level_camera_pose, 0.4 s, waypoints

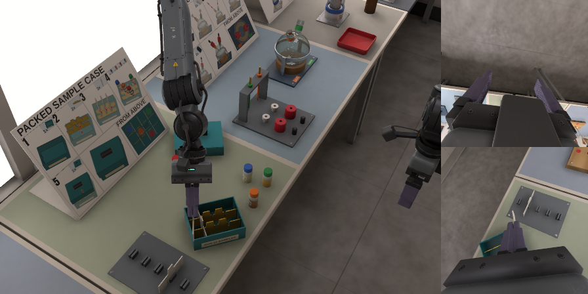R -65 965 701, 1 80 -60, -100 -1 -3, 1. L 429 851 687, -1 100 0, -54 -1 -84, 94. Base. Camera 1112, 0 73 69, 100 0 0
R484741425501580440400499497001 L607713422499600500446499416094 B500500500

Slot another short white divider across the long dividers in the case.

R495744437516580443404500473000
